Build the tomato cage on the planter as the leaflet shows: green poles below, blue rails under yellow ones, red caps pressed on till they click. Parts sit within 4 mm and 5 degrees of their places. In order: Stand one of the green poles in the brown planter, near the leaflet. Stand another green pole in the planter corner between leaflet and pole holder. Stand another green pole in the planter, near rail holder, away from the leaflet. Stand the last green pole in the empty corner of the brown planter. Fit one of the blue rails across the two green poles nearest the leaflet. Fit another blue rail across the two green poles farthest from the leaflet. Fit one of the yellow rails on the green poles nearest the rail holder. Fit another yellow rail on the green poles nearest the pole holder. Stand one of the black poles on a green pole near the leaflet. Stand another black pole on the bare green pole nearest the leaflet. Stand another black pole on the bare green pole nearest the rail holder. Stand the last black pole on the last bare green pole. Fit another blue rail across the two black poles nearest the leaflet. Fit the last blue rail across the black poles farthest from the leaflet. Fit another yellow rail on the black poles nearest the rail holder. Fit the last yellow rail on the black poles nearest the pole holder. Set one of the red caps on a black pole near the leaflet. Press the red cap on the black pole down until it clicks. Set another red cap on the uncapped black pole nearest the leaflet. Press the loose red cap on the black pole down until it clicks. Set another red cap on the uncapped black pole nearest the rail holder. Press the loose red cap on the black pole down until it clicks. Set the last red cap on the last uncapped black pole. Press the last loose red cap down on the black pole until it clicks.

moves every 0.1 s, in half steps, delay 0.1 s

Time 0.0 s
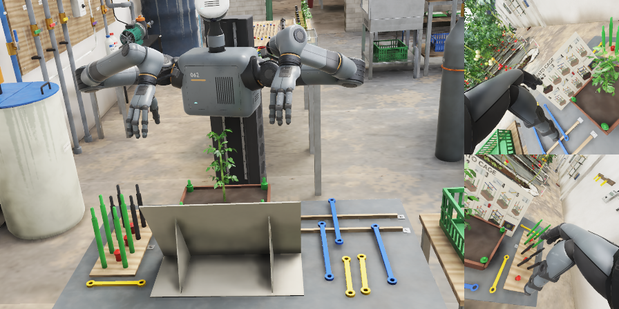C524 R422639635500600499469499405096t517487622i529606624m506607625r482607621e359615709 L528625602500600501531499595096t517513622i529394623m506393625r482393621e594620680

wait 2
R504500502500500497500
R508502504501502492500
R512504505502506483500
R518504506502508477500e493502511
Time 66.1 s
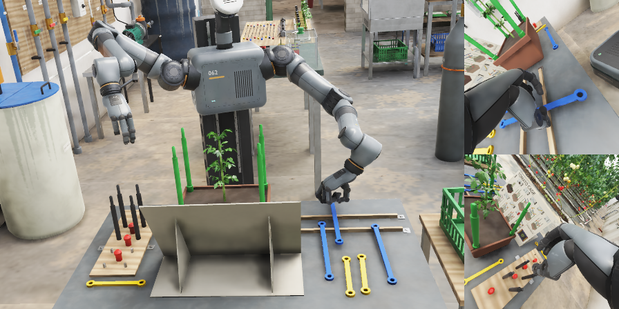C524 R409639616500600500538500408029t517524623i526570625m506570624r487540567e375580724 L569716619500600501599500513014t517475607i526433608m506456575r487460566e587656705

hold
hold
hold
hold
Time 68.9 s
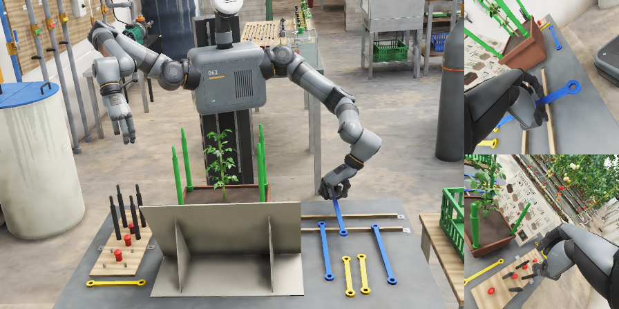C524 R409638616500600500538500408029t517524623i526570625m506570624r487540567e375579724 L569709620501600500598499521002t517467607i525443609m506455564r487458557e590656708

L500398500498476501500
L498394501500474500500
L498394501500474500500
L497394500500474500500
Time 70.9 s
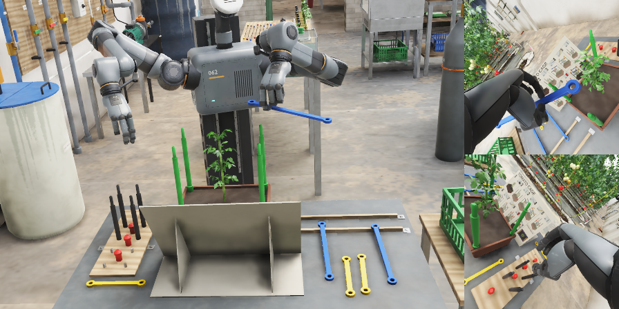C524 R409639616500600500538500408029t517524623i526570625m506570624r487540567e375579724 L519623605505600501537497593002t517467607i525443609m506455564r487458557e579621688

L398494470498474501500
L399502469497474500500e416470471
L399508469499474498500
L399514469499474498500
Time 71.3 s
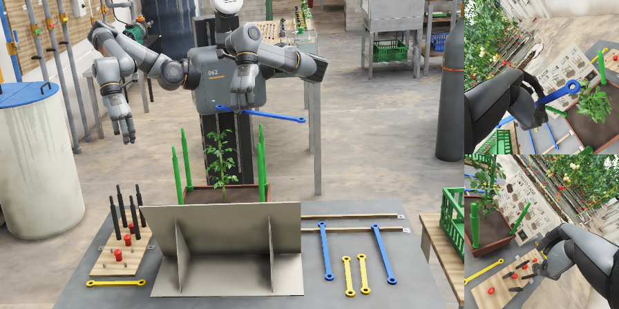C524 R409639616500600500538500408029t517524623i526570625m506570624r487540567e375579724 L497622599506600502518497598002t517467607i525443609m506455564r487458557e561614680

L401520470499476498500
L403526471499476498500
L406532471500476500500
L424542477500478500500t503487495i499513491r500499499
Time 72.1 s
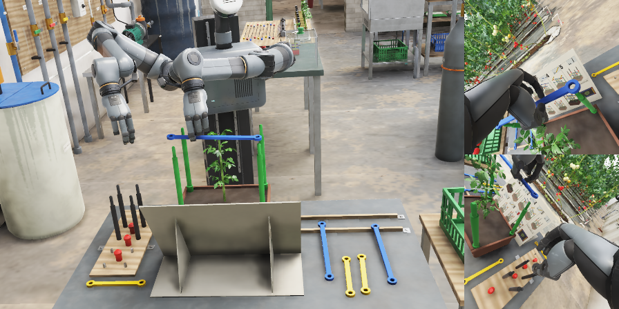C524 R408639616500600500538500408029t517524623i526570625m506570624r487540567e375579724 L466637590507600504488497599002t517467608i525443609m506455564r486457556e517608681

L503510500500500500500e506500498
hold
hold
hold
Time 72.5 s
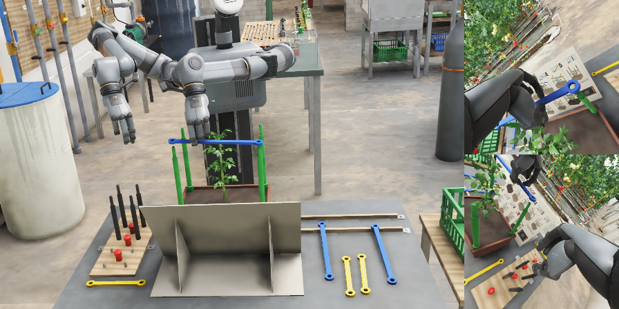C524 R409639616500600500538500408029t517524623i526570625m506570624r487540567e375579724 L466639590507600503487497599002t517467608i525443609m506455564r486457556e519608680

hold
hold
hold
L500502500495500494500
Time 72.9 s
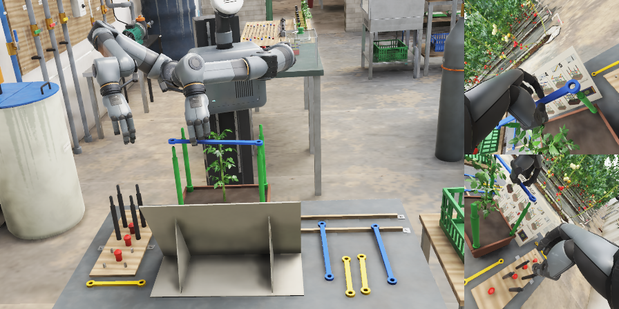C524 R409639616500600500538500408029t517524623i526570625m506570624r487540567e375579724 L466639589506600503488497599002t517467608i525443609m506455564r486457556e519608680

L499506498490502490500
L498506501492502494500
L500502500497500497500
hold
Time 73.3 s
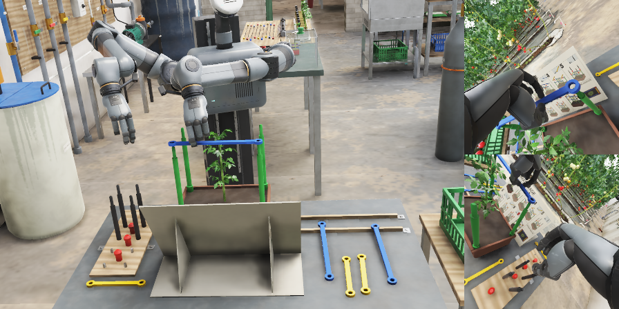C524 R409639616500600500538500408029t517524623i526570625m506570624r487540567e375579724 L466640589511599498488503599002t517467608i525443609m506455564r486457556e521609680

hold
hold
hold
L501502502
L501504504499498498500
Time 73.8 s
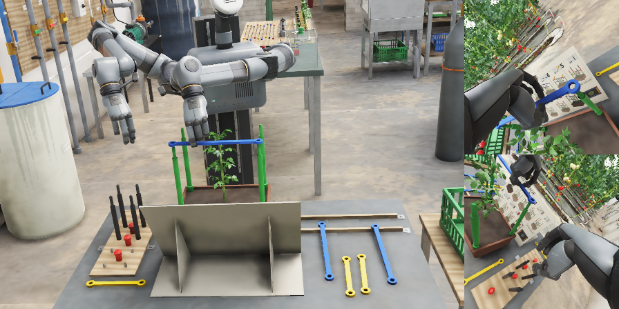C524 R409639616500600500538500408029t517524623i526570625m506570624r487540567e375579724 L466640589512599499488503599002t517467608i525443609m506455564r486457556e520609680

L500508503
L500512500
L500512500
L500510500
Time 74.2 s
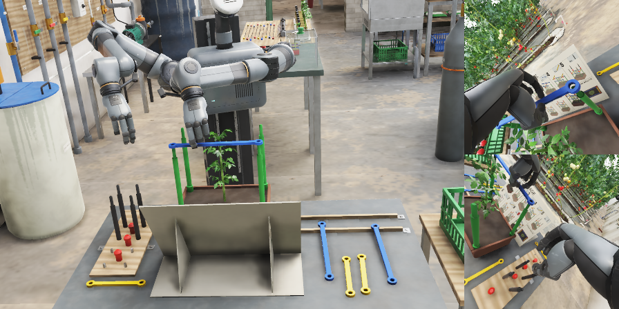C524 R409639616500600500538500408029t517524623i526570625m506570624r487540567e375579724 L466642589512599498487503599002t517467608i525443609m506455564r486457556e521610680

L501506502
L501506502
hold
hold
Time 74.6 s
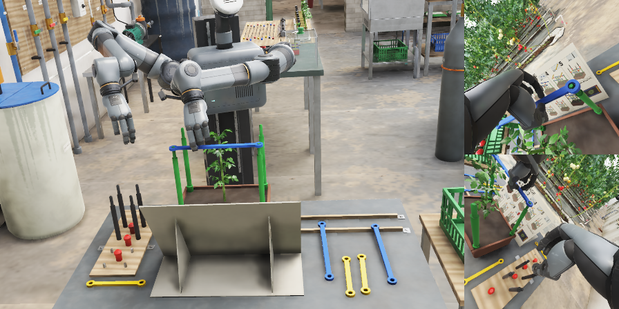C524 R409639616500600500538500408029t517524623i526570625m506570624r487540567e375579724 L466644590512599498487503599002t517467608i525443609m506455564r486457556e521611679

hold
L500508500
L500516500
L500522500
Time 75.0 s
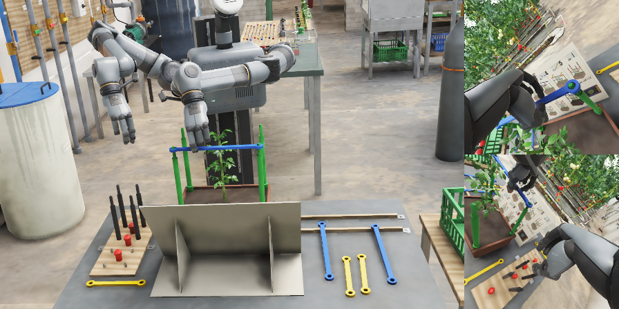C524 R409639616500600500538500408029t517524623i526570625m506570624r487540567e375579724 L466645589512599498487503599002t517467608i525443609m506455564r486457556e521612679

L500522500
L500520500
L501518502
L501512502
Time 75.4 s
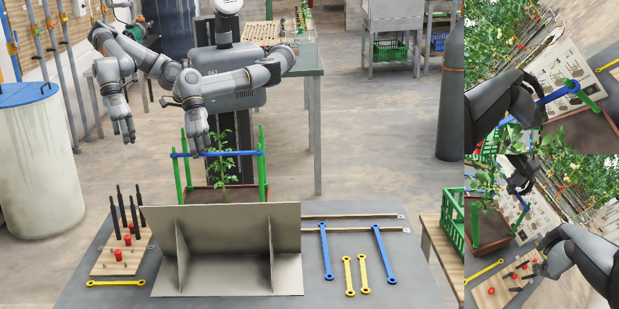C524 R409639616500600500538500408029t517524623i526570625m506570624r487540567e375579724 L466650589512599498487503599002t517467608i525443609m506455564r486457556e522614679

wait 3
Lt502494498i500507496
Lt500500501i500501500
Lt500501500i500499500
Lt500502500i500498500
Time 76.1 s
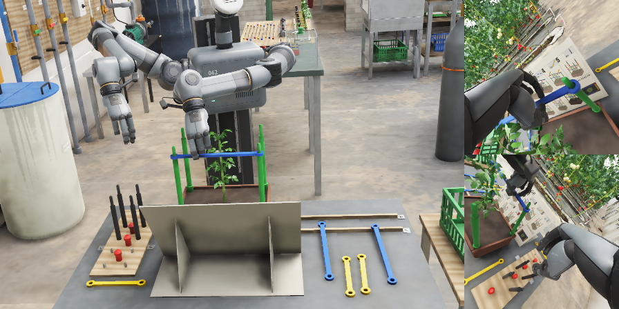C524 R409639616500600500538500408029t517524623i526570625m506570624r487540567e375579724 L466650590512599498487504599003t517468608i525443609m506455564r486457556e523615679

Lt500502500i500498500
Lt500503500i500497500
Lt500508501i501491500m500501504r500501504
Lt500506501m500500506r500503506
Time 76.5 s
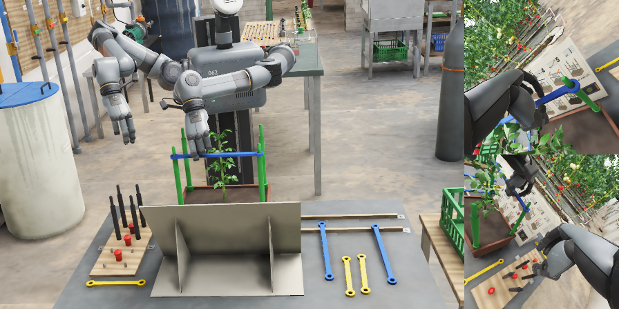C524 R409639616500600500538500408029t517524623i526570625m506570624r487540567e375579724 L466651589512599498487503599007t517471608i525439609m506455564r486457556e523615679

Lt500503500m500500506r500502507
Lt500500499m500500506r500501506
Lm500501505r500500504
L500498500m500501504r500500503
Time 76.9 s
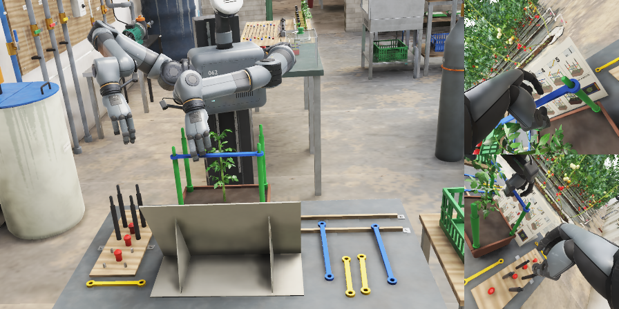C524 R409639616500600500538500408029t517524623i526570625m506570624r487540567e375579724 L466651589512599498487503599015t517475608i526432609m506456571r487460564e523615679

hold
hold
L501486502
L500462503
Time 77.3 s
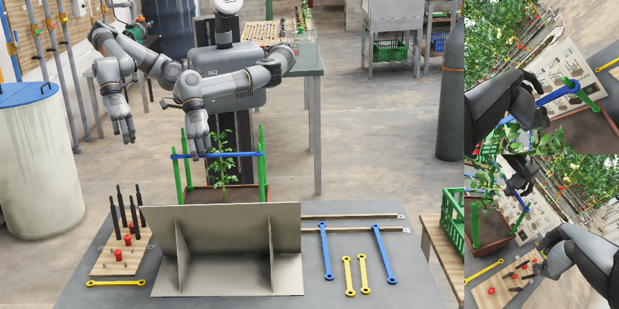C524 R409639616500600500538500408029t517524623i526570625m506570624r487540567e375579724 L466650590512599498487503599015t517475608i526432609m506457574r487460566e522615679

L505442519
L513434547e555470494
L520434569500500503500e576472492
L524442586
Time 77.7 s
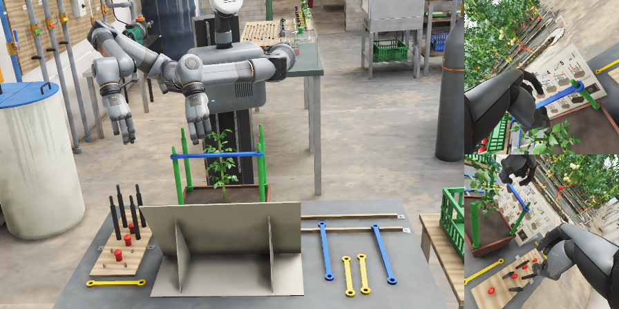C524 R408639616500600500538500408029t517524623i526570625m506570624r487540567e375579724 L467638596512599498488504599015t517475608i526432609m506457574r487460566e527610678

L526454598503500503500
L526468603
L528490606501500502500e568506504
L528510606501500502500e574490511
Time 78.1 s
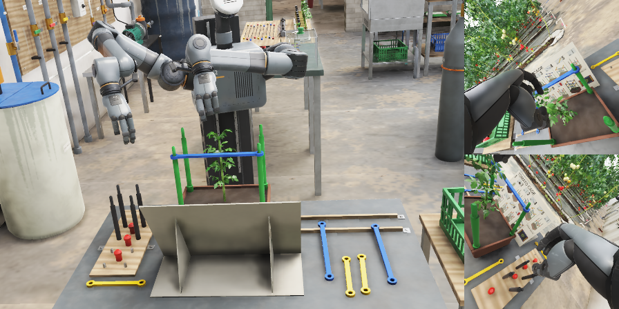C524 R409639616500600500538500408029t517524623i526570625m506570624r487540567e375580724 L473629617509600497488504599015t517475608i526432609m506457574r487460566e544609677

L526532601504500502500e569470518
L524552595504500502500e562466522
L522572583504500502500e552494516
L518588566504500502500e538526508
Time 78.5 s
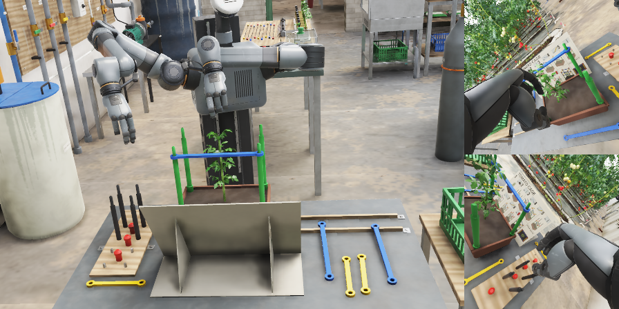C524 R409638616500600500538500408029t517524623i526570625m506570624r487540567e375579723 L478637638507600497488503599015t517475608i526432609m506457574r487460566e560604681

L512600549e528542503
L509604536503500503500e520546502
L506608526503500503500e518550500
L504608517503500503500e513552500
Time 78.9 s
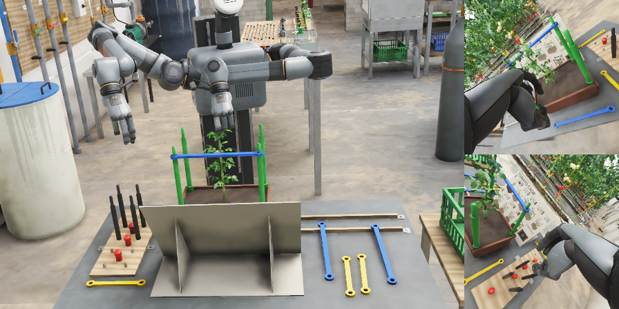C524 R409639616500600500538500408029t517524623i526570625m506570624r487540567e375580724 L481659648506600499488502599015t517475608i526432609m506457574r487460566e566612682

Re498504501 L502610512e506552501
L502610506500500503500e501552502
L500608503501500504500e504556505
L501610502e501566507
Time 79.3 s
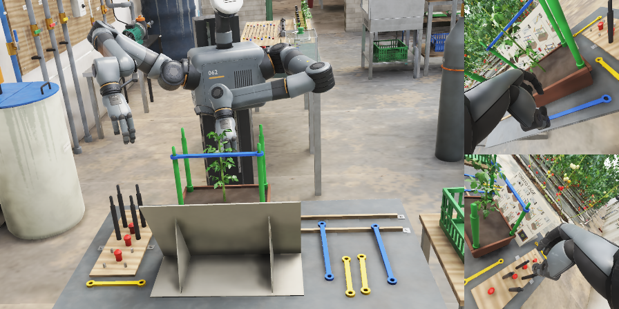C524 R409639616500600500538500408029t517524623i526570625m506570624r487540567e375580724 L481683650504600500488501599015t517475608i526432609m506457574r487460566e568623682

L500610500500500503500
L500606500500500503500
L500602500501500504500
L500592500e491540508
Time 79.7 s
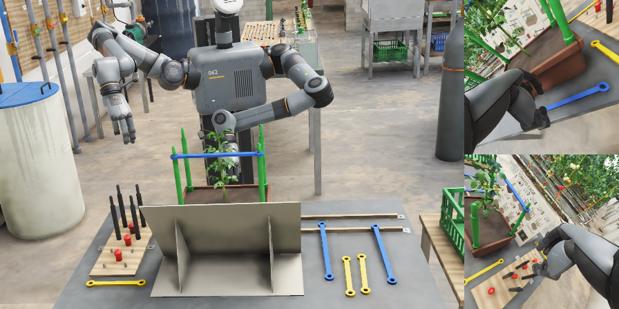C524 R409639616500600500538500408029t517524623i526570625m506570624r487540567e375580724 L481707650502600501488500599015t517475608i526432609m506457574r487460566e567637683

L500576500
L502556499
L501536502
L500514500
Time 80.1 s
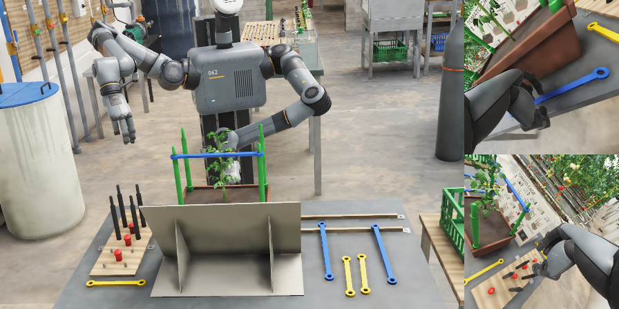C524 R409639616500600500538500408029t517524623i526570625m506570624r487540567e375580724 L481722650501600501488500599015t517475608i526432609m506457574r487460566e564645685

hold
hold
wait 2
L502514499
L502526499
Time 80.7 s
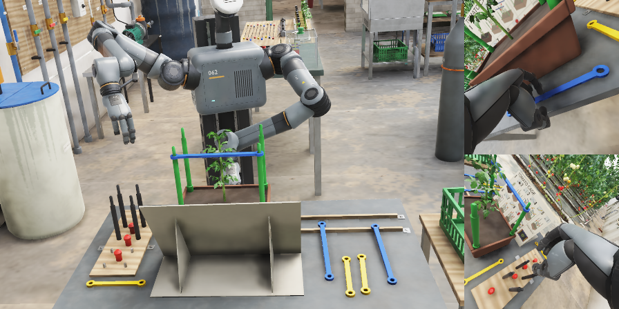C524 R409639616500600500538500408029t517524623i526570625m506570624r487540567e375580724 L481723650501600500488500599015t517475608i526432609m506457574r487460566e564646685

L502520499
hold
hold
hold
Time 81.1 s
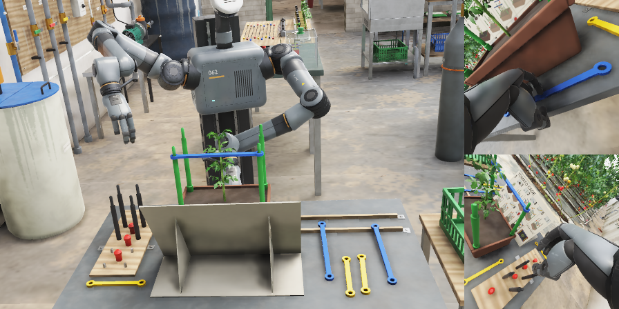C524 R409638616500600500538500408029t517524623i526570625m506570624r487540567e375580724 L482725649501600500488500599014t517475608i526433608m506457574r487460566e564647686

hold
L501508504i500498502
L502508512
L502506522i500498503e503500500
L501498517i500498503e504494499
L505492506e507492499
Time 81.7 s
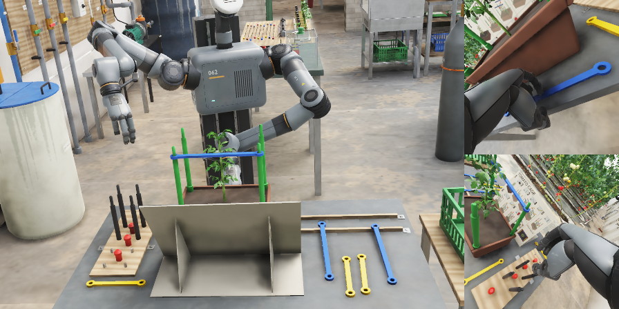C524 R409639616500600500538500408029t517524623i526570625m506570624r487540567e375580724 L482725651501600499488501599014t517475608i526433608m506457574r487460566e564647686

L524492491e521486503
L543492480e538480508
L553492477i500501499e544480513
L552494478e541478513
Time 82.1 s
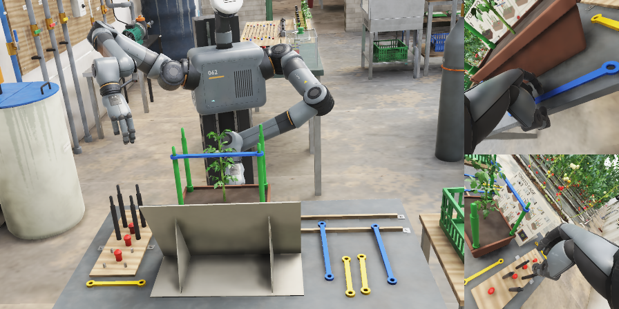C524 R409639616500600500538500408029t517524623i526570625m506570624r487540567e375580724 L486724650501600500488500599015t517475608i526431611m506457574r487460566e568645687

L530496486e525486508
L511498494i500501499
hold
hold
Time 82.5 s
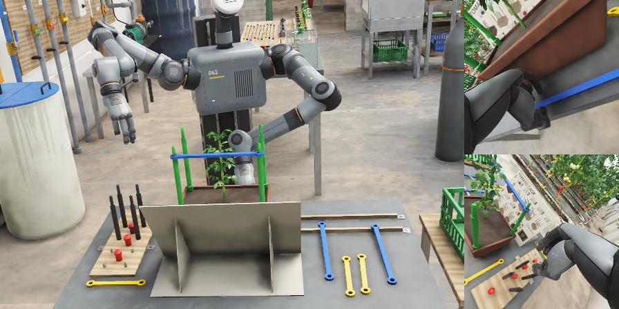C524 R409639616500600500538500408029t517524623i526570625m506570624r487540567e375580724 L494723647501600501488500599015t517475608i526432609m506457574r487460566e574642688

L502514499
L500526497
L502526499500502500500
L500520500
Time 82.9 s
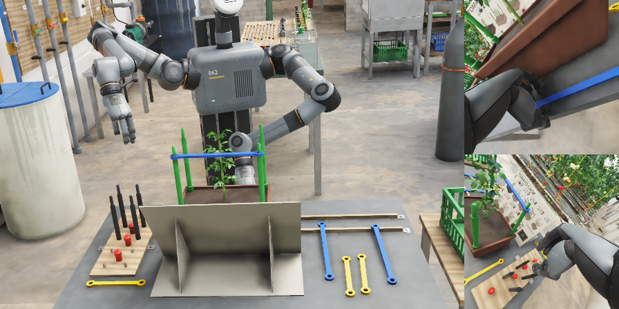C524 R409639616500600500538500408029t517524623i526570625m506570624r487540567e375580724 L494726646501600501488500599014t517475608i526433609m506457574r487460566e573643689

L500512500
hold
Lt501500501i500499501
hold
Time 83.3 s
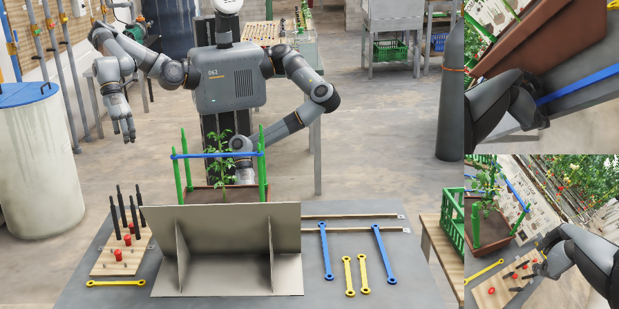C524 R409638616500600500538500408029t517524623i526570625m506570624r487540567e375580724 L494727646501600500489500599014t517475607i526433608m506457574r487460566e573645689

Lt501498501i500502501
L501508502t501496501i500504501
L501506502
Lt500496500i499504500
Li500505500
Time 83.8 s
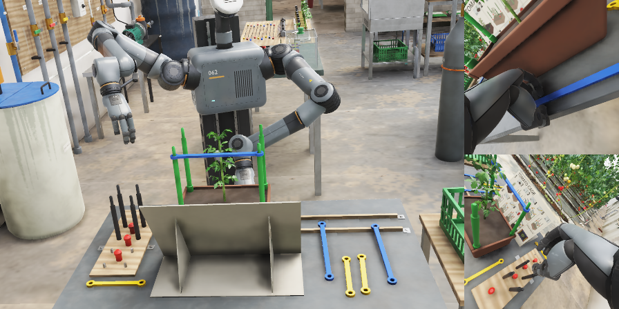C524 R409639616500600500538500408029t517524623i526570625m506570624r487540567e375580724 L494727646501600500489500599009t517472607i526436609m506457574r487460566e573645689

hold
Lt500498501i500504501
Lt500498501i500504501
Lt500498501i500504501
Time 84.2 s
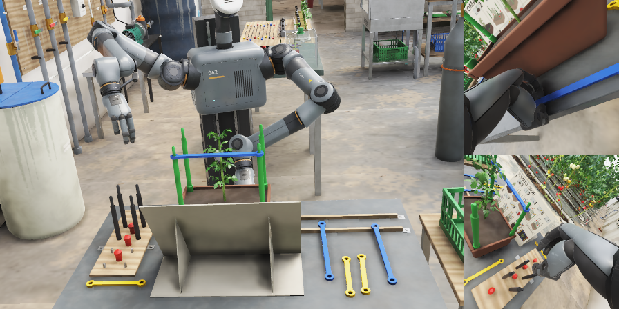C524 R409638616500600500538500408029t517524623i526570625m506570624r487540567e375580724 L494727646501600500489500599005t517470607i525441608m506457574r487460566e573645689

Lt500502500i500500501
Lt501497499i500504498m500500499r500500499
L501502502t501491496i499508495m500500497r500500497
L501494502t502487494i499511493
L501482502t502488495m500500497r500500497
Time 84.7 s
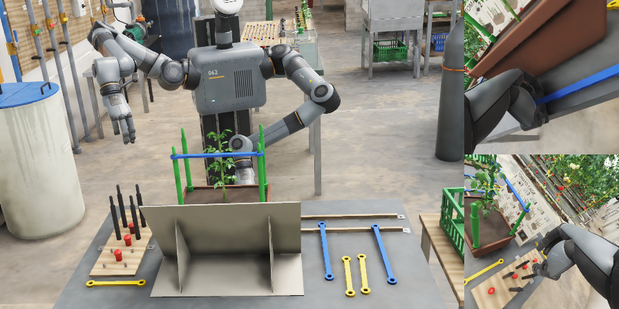C524 R409639616500600500538500408029t517524623i526570625m506570624r487540567e375580724 L494727646501600500489500599002t517468607i525443608m506456572r487459565e573645689

L500476500t502487495i499512493m500500497r500500497e505482496
L500484500m500500497
Lm500500497r500500497
Lm500500497
